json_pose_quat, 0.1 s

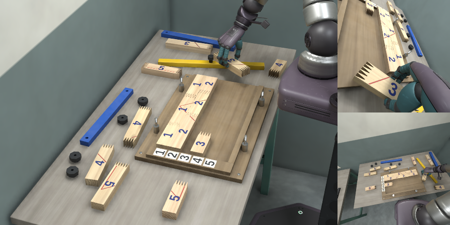R 441 -175 79, 0 0 -100, 43 90 0, 36, tips 15 21 124, 24 71 125, 5 71 125, -10 42 56, -22 42 51. Base. Camera -250 1510 1148, 41 -70 -59, -87 -49 -2
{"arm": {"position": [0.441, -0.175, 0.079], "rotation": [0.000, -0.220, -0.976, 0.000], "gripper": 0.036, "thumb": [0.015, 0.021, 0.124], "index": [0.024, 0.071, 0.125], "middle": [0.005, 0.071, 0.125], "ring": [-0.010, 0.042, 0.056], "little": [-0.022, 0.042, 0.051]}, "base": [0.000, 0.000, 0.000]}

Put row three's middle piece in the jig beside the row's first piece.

{"arm": {"position": [0.424, -0.105, 0.079], "rotation": [0.001, -0.325, -0.946, 0.000], "gripper": 0.021, "thumb": [0.019, 0.061, 0.109], "index": [0.022, 0.051, 0.119], "middle": [0.005, 0.052, 0.118], "ring": [-0.010, 0.044, 0.055], "little": [-0.021, 0.042, 0.051]}}
